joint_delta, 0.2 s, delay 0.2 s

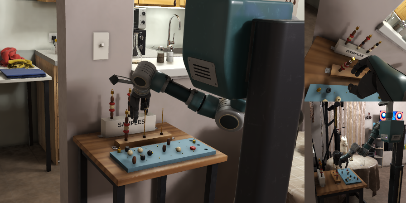R joints 29 6 -46 99 -12 -99 64, 540 12 144, 4 -1 -100, 92 -39 4, 27, tips 15 26 125, 24 68 125, 7 68 125, -10 40 66, -21 39 59. Torso joints 837. Base. Camera -636 640 574, 83 -49 -26, -50 -86 5

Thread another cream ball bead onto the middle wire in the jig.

R433455491445389461650499t500500500m500500500r500500500l500500500 B500500500
